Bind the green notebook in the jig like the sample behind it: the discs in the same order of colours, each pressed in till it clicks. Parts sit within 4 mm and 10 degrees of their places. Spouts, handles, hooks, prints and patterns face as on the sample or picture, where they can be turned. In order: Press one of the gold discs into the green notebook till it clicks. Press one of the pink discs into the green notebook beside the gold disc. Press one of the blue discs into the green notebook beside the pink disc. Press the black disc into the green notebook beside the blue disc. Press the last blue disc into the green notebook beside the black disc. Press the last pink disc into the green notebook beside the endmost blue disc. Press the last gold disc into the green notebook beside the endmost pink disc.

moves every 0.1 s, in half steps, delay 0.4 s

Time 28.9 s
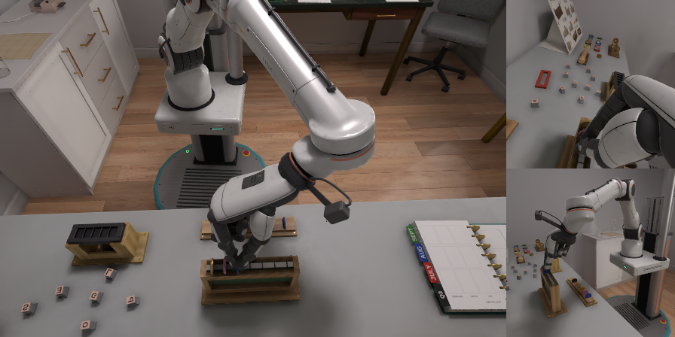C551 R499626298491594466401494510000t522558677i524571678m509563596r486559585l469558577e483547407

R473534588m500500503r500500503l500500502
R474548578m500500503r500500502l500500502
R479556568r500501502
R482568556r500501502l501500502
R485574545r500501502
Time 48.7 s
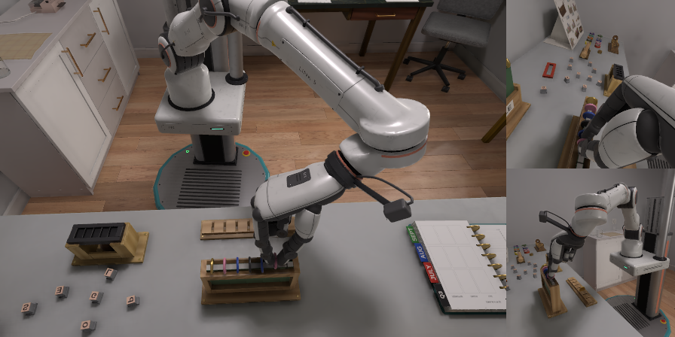C551 R518626299491594466401494510000t521556677i523576678m509564589r486561579l469559572e493556404

hold
hold
R500498502t501508497i501492497
Rt500503499i500497499
R500498502t500499500i500501500
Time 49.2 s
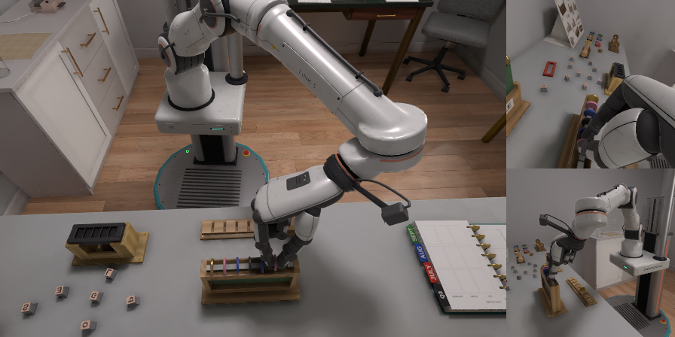C551 R517628299491594466401494510000t521556677i523576678m509564589r486561579l469559572e493556404

R500498502t500499500i500501500
Rt500498500i500502500
R500496504t500498500i500502500
R498490504t500495500i499505500m500499502r500499502l500499502
R498484502t500504500i500497500m499497516r500496514l501496512
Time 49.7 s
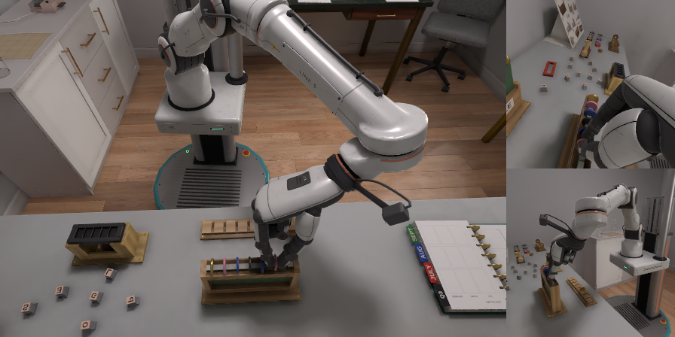C551 R518628299491594466401494510000t521554677i523578679m509564589r486561579l469559572e493557404

R498480502t500506500i500495500r500496514l501496512
R496480502
Rt501502499
Rt501506498i501493498m500501499r500500499l501500499
R498502502t501509497i502490497m501500496r500500496l501501496
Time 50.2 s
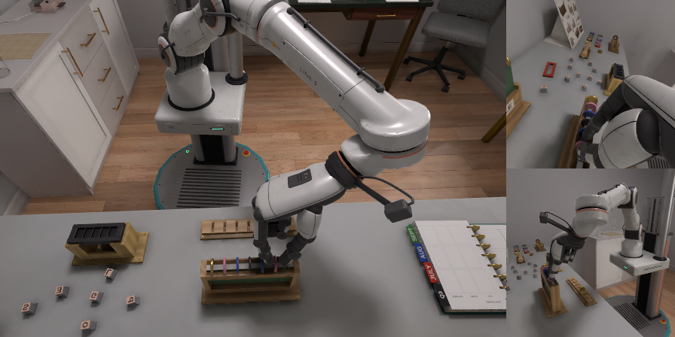C551 R518626299491594466401494510000t521555677i523578679m509561602r486557591l470555582e493556404

R498508502t501508498i502492497m501500495
R498516502t501504499i501496499m500500495r500500496l501501496
R498522502t500503499m500500495r500500496l501501497
R498520504t500504499i500496499r500501497l500501497
R498526504t500505498i500495498m500501497r500501497
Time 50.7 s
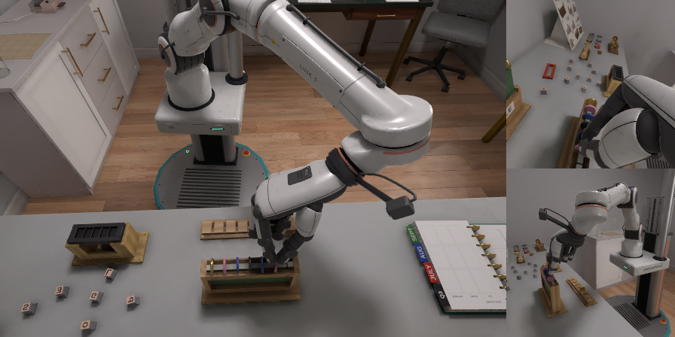C551 R518625299491594466401494510000t521557676i524574678m509562602r486557591l470556582e493556404

Rr500502498
Rl500500499
R498526502
hold
R498522504
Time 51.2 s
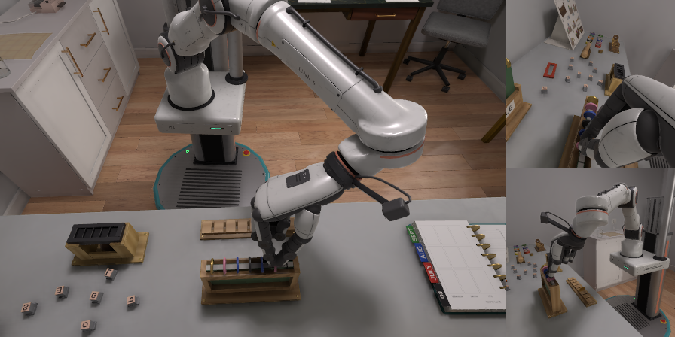C551 R517627299491593465401494510000t522559676i524572678m509563596r486558586l470557578e493556404

R498502504
R498480504t500504499i501496499
R497468514t500501500i500499500
R493464531t500496500i499505500m500500503r500500503l500500502
R488482559t500495501i499507500m500499507r500500504l501499505
R484500579t500496500m500500503r499501505l501498506
R485518589m500500503r499500503
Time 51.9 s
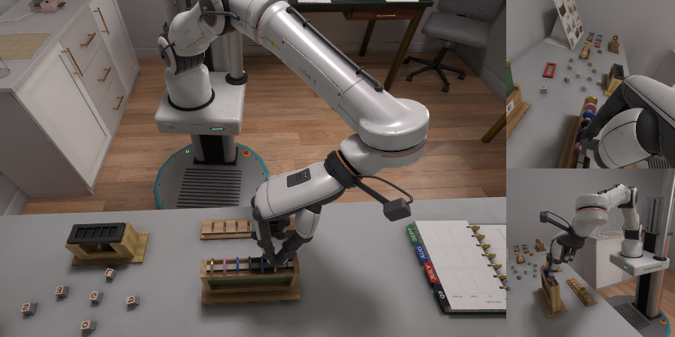C551 R517625300491594466401494510000t521558676i524573678m509563595r486559585l469557577e493555405

R485532583m500500503r500500503
R486548575t500499500m500500503l500500502
R485558567m500500503r500499502
R488570557m500500502
R491572543r500499501
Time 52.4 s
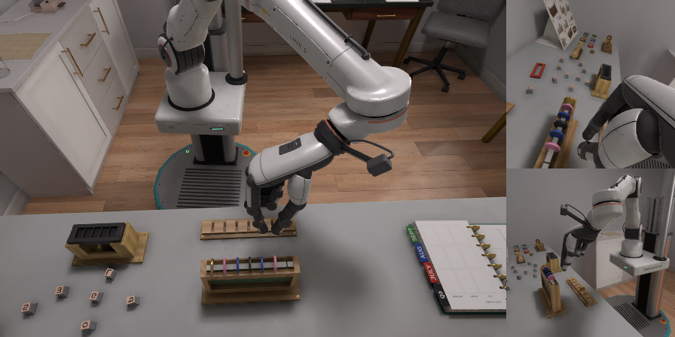C551 R515623315491593465401494510000t521553676i523580678m509563600r486559590l470555583e487542416

R493564527r500499501
R496550516m500500501
R497534508
R498522504
R498510502
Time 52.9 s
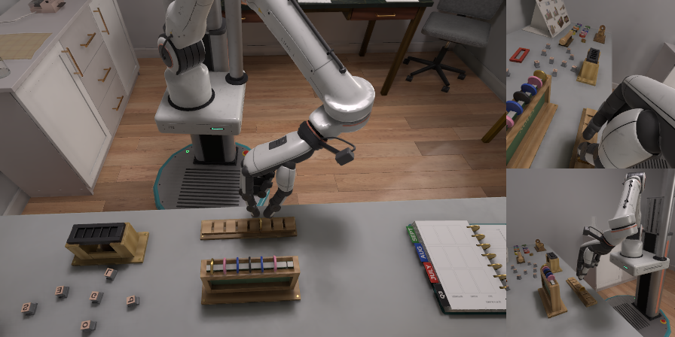C551 R512642333491593465401494510000t521553676i523581678m509562605r486558593l469555585e487538422

hold
hold
R498498502
R498500502
R498512502
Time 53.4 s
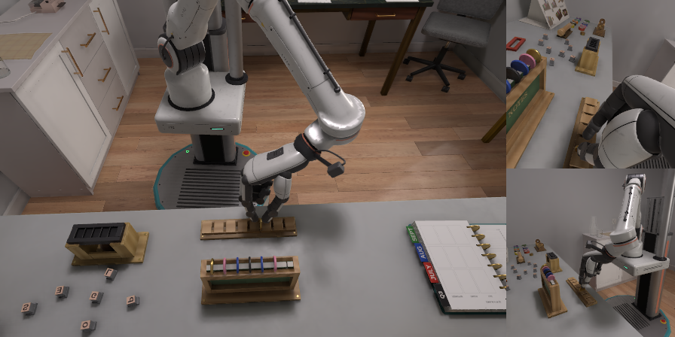C551 R511650334491594466401494510000t521553676i523581678m509562606r486557593l469555585e488540421

R498522504
R498520504
R498512502t500502500i500497500
R498508502t500504500i500495500
Ri500494500
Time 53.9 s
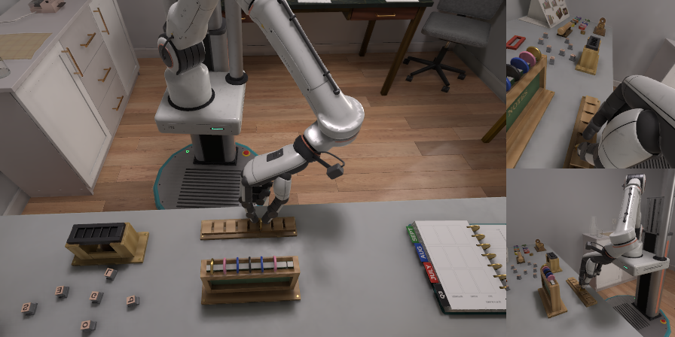C551 R511652334491594466401494510000t521553676i523581678m509562606r486557593l469555585e488540420

Rt500504500i501495500
R498494500t501502499i501496498m500500499
R500482500t501506498i501492497m500500496r500500497l501501497
R500464498t501510496i501490495m500499495r500500496l501501496
R505434490i502491497m500500495r500500496
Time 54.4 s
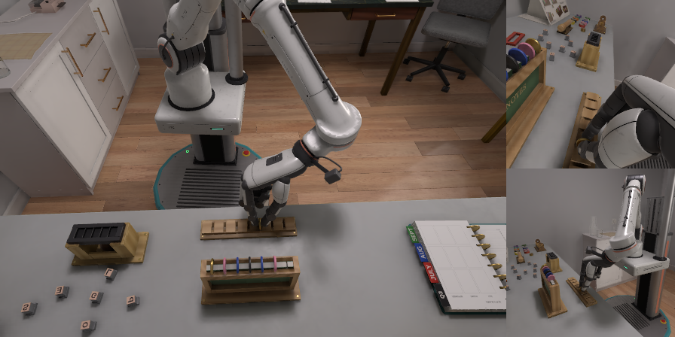C551 R511655334491594466401494510000t521555677i523577679m509562606r486557593l469555585e489541420

R508410479t501510497i502490497m500500495r500500496l501501496
R514406465m500500496r500500496
R519410452m500500496r500501496l501501497
R525422438m500500496r500501496l500501497
R528432426
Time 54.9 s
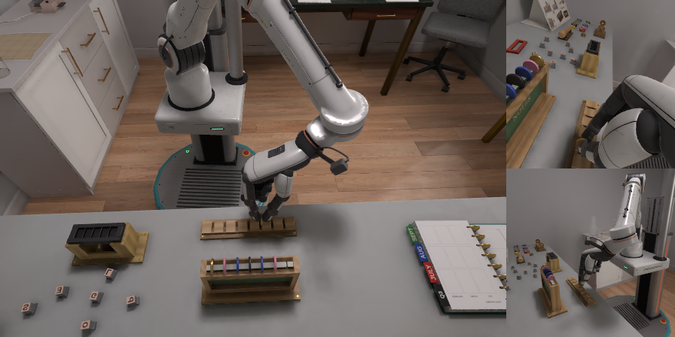C551 R512644332491594466401494510000t521556676i523576678m509562600r486557589l470556581e488539421

R529456419m500500496r500501496l500501497
R527474412m500500496r500501496l500501497
R520500424
R512518443m500501497r499502498l500501498
R506522464
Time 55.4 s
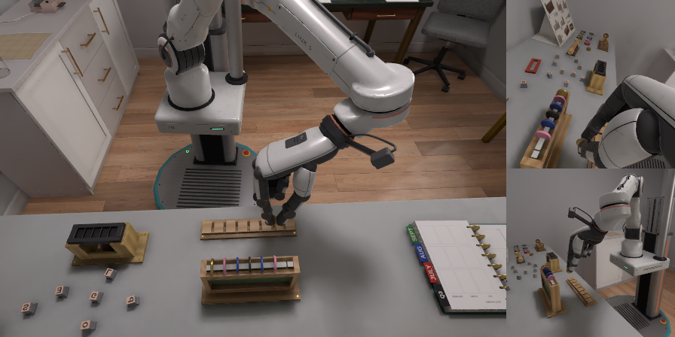C551 R519622316491594467401494510000t521556676i524576679m509562594r486558584l470558576e489543416

R502518478
R499510490
hold
hold
hold
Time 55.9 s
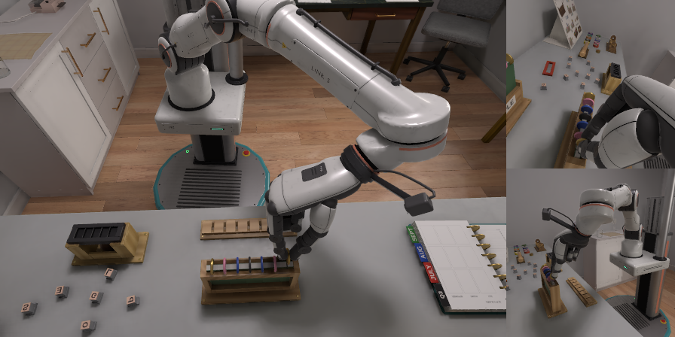C551 R523625300490594467401494511000t521556676i524576679m509563589r486560580l469560573e497561403

R500500502
R500504502
R500508502
R498510502
hold
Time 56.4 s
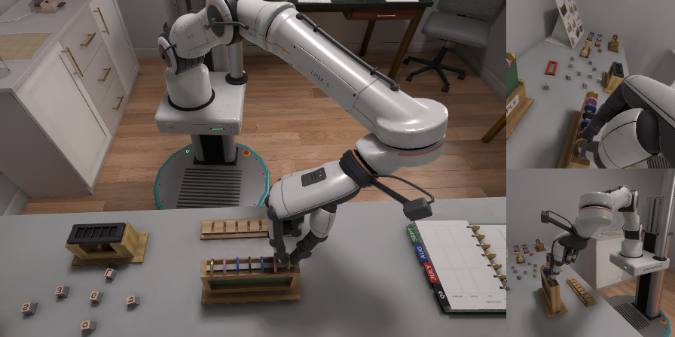C551 R523626300491594466401494510000t521556676i524576679m509563589r486560580l469560573e497561403

R498500502
hold
hold
Rt502507498i501493497m500501500r500501499
R500498502t500502499i500498499m500501500
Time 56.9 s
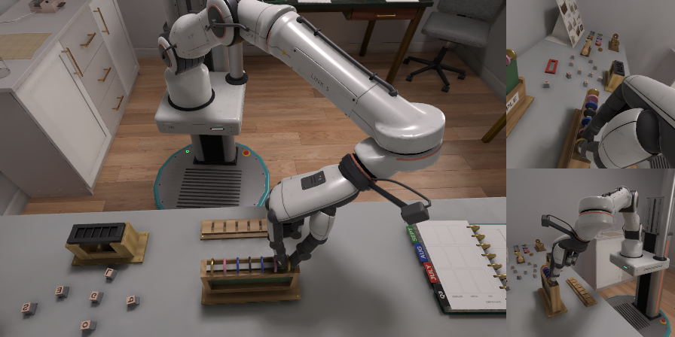C551 R524628300491594466401494510000t521556676i524576679m509563589r486560580l469560573e497561403

Rt500499500i500501500m500499500r500499500
R500498502i500501500m500499500r500499500
R500498502t500498500i500502500
R500496502t500498500i500502500
R498490502t500496500i499504500
R498484504t500502500i500497500m500499516r500498514l501496512
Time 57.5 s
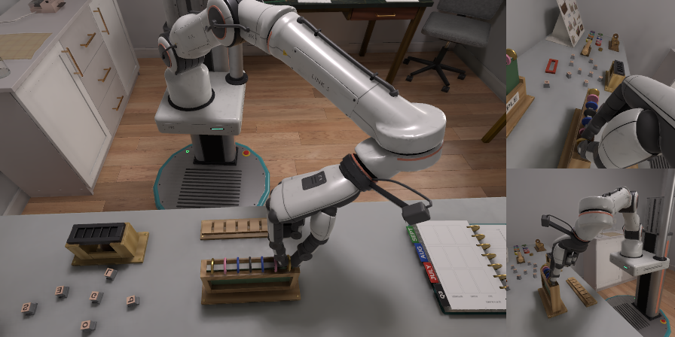C551 R524628299491594466401494510000t521554676i524577678m509564589r486560579l469560572e497561402

R496480504t500505500i500495500
R496482502t500505500
R496488502t500504500i500496499
Rt500504500
R498502502t501503499i501496499
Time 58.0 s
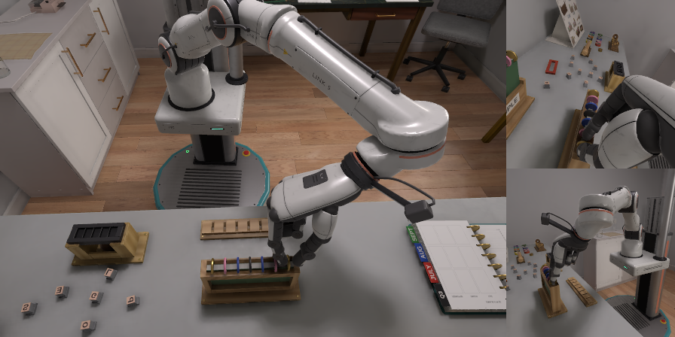C551 R524626299491594466401494510000t521551676i523580679m509562592r486559582l469558575e497561402

R498508502i501495499m500500497r500500497l501500497
R498516502t501503499m500499495r500500496l501500496
R498520502t500503499r500500496
R498520502t500504499i500496499m500500496r500501496l500501497
R498524504t500505499i501494498m500501497
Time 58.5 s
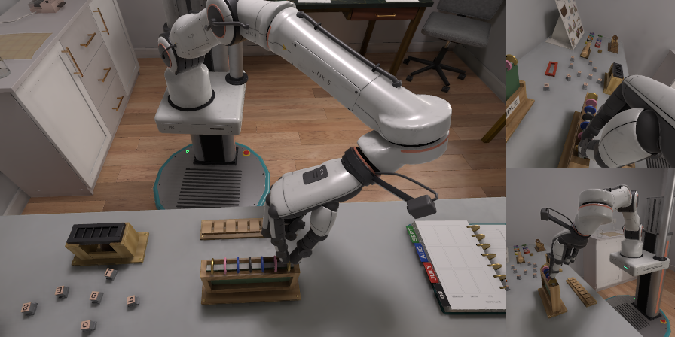C551 R524624299491594466401494510000t521557677i523575679m509562605r486558593l469556584e497561403

R498524504m500501497r500501497l500501498
Rt500506498m500500497l500501498
R500524502m500500498r500501498
hold
R500520502
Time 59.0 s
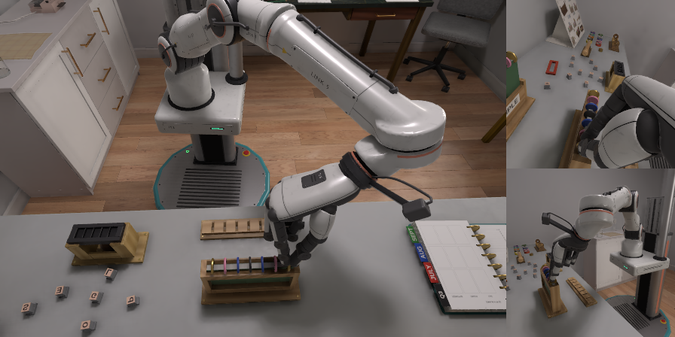C551 R524627299491593465401494510000t522557677i524572678m509562598r486558587l470557579e497560403

R500500502
R498478502t500504499i500496499
R498462504t500501500i500501500
R497448506t501497500i499508501m500500504r500500503l500500502
R497432514t501491500i499512501m500500506r500498504l501498504
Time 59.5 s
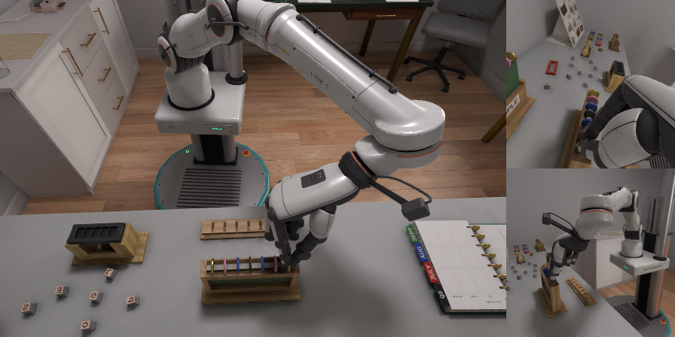C551 R524627299491593465401494510000t522557676i524571678m509562596r486559585l469558577e497561403

R498420524t501485500i498515501m500500507r500498506l501498505
R496418536t500482500i498516500m500500505l501498504
R496422542t499483500i498515499r500500503
R496436540t500491500m500500502r500500502l500500502
R496456534t500497500
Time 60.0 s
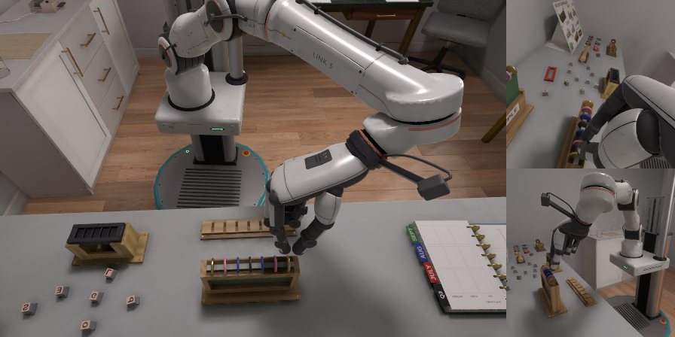C551 R524614301491594466401494510000t522551676i523579678m509562601r486558589l470556580e496559404

R498472524t500502500
R498482518r500500501
R497492510
hold
hold
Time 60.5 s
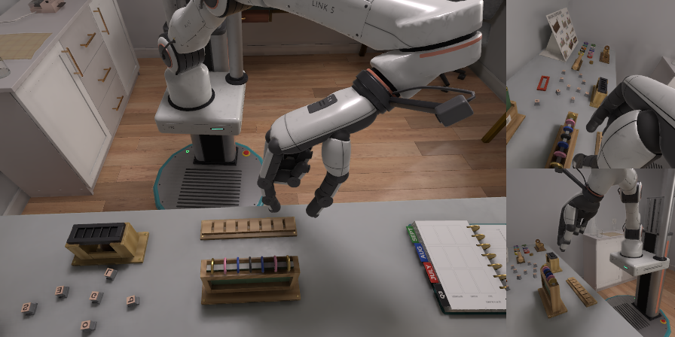C551 R523597310491594466401494510024t521534676i521596678m509562605r486557593l470555584e493550411

hold
R498498504
hold
hold
hold
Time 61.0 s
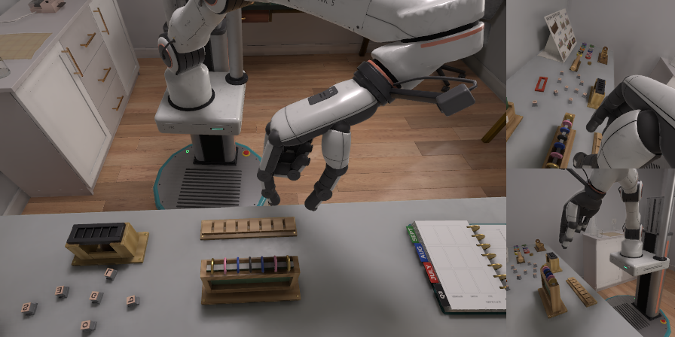C551 R523596312491594466401494510022t521536676i521597678m509562605r486557594l470555584e493549412

hold
hold
hold
hold
hold
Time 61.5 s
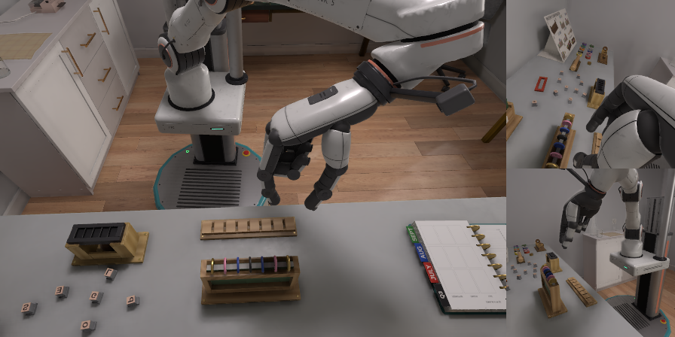C551 R523596312491594466401494510022t521536676i521597678m509562605r486557594l470555584e493548412

done
